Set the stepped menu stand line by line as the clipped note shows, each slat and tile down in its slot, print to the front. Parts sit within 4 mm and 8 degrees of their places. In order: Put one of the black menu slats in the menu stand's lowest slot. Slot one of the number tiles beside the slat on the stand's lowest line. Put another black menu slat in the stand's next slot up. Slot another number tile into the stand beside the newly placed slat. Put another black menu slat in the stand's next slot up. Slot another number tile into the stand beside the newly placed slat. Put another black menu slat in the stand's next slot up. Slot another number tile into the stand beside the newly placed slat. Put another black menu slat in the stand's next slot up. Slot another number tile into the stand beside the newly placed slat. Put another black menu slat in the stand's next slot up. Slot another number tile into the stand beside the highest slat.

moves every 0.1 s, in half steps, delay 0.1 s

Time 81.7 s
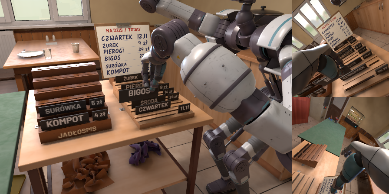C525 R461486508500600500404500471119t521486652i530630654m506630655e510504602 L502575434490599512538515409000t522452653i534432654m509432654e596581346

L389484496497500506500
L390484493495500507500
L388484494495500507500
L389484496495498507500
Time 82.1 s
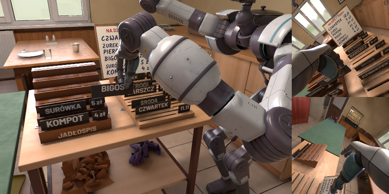C525 R461486508500600500404500471119t521486652i530630654m506630655e510504602 L478571433487599510537514408000t522452653i534433654m509432654e578578355

L389484496495498507500e431468544
L392484494496500509500e435464544
L397486494496500509500
L406490494
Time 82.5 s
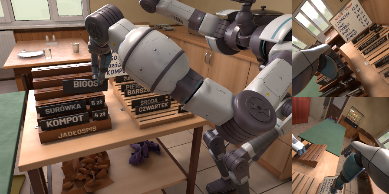C525 R461486508500600500404500471119t521486652i530630654m506630655e510504602 L454568432484598508536514408000t522452653i534433654m509432654e562571365

L416494495497498504500
L430498497
L446504497
L466512496
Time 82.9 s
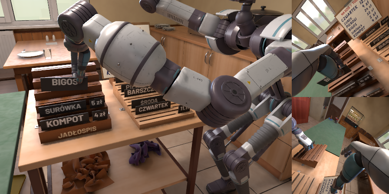C525 R461486508500600500404500471119t521486652i530630654m506630655e510504602 L437566432483598507536513408000t522452653i534433654m509432654e550565376

L482516496
L495516498
L499512498
hold
